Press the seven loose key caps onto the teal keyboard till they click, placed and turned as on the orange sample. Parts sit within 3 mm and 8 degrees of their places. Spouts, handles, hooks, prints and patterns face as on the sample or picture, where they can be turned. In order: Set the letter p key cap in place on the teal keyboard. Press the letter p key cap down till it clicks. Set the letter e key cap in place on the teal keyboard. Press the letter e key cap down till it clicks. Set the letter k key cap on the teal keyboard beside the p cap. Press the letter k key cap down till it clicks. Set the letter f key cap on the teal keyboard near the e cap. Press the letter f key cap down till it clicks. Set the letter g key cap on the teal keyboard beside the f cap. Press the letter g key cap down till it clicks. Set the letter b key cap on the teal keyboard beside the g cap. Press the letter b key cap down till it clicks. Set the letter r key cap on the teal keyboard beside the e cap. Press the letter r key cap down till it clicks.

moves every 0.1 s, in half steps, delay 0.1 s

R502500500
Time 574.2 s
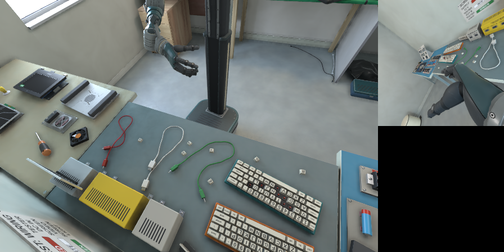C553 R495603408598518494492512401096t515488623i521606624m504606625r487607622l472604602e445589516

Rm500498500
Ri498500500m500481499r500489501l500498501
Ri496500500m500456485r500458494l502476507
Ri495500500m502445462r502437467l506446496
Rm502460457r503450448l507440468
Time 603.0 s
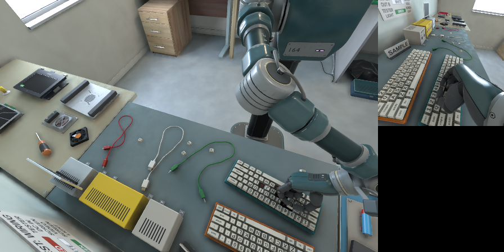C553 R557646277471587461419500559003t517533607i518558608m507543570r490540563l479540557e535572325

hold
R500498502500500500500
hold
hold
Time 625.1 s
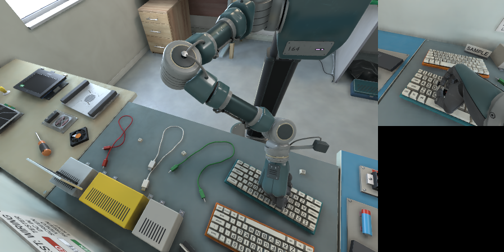C553 R557649283539588473444499417003t518532607i518557608m507544571r490540563l479540557e487569348

R502506502502500502500t500501500i500499500
Rt500499500i500501500
R502496500t500498500
R502494500t500497500i500503499
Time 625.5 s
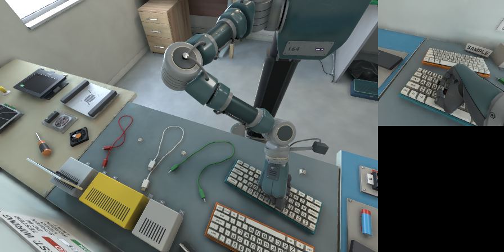C553 R557651283538589473444500417004t518532607i518558609m507544571r490540563l479540557e488569348

Rt500496500i499506500m500500501r500500501l500500501
R502496502t500499500i499505500m500500502r500500502l500500502
Rt500501499
Rm499500502r500500502
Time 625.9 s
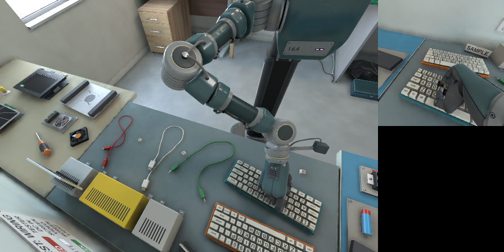C553 R557650283538589473444500417009t518530607i518564608m507544573r490540565l479540559e487569348

Rl500499501
R502498500498500502500t500505500i501494500
R502498496496500503500m500500501
R500500496496500503500i501494499
R499502494494500503500t500502500
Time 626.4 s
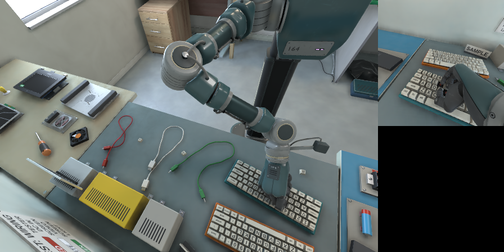C553 R557650282537589472444497417002t518534607i518559609m506544574r490540566l479539559e488569348

R500504496496500503500
R502508498t500502500i500499500
R502510500t500499500
R502512502t500502498i500496498m500500499l500500499
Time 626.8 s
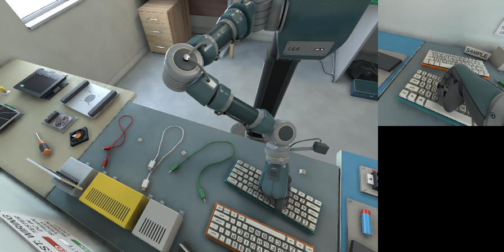C553 R556651281536588470444495417000t518536606i519557608m506544574r490540566l479539559e488571348

R502514502t500506496i501491495m500500497r500500497l501501498
R502516500t500510495i502489494l501501497
R498518498t500508497m500500497r500500497
R500520502t499502501i500498500m500500497r500500497l501500498
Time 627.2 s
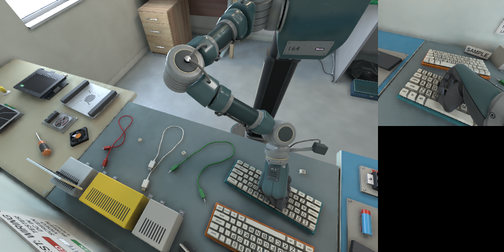C553 R556652282536588470444494417000t519540602i520552605m506544571r490540563l479540557e488572347

R502500500500500500500t498497505i499505503m500500502r500500502l500500502
R502500500m500499504r499501504
Rt497496506
Rt498496505m500500502r500500502l500500502
